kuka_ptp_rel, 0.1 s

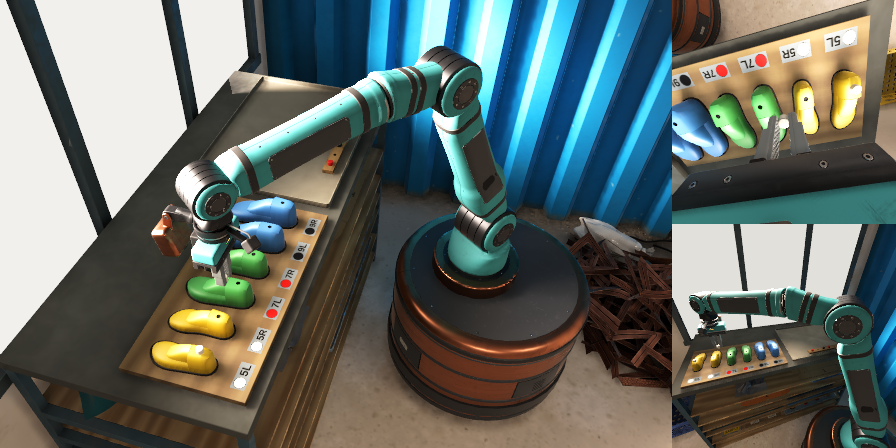R joints -55 21 77 0 82 51, 522 659 144, 0 -1 -100, -7 100 -1, 14. Camera 61 1299 1025, 24 -68 -70, -94 -34 1

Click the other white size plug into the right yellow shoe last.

PTP_REL {A1 -0.25, A2 0.63, A3 0.20, A4 0.01, A5 -0.85, A6 0.25}
GRIP(0.4)
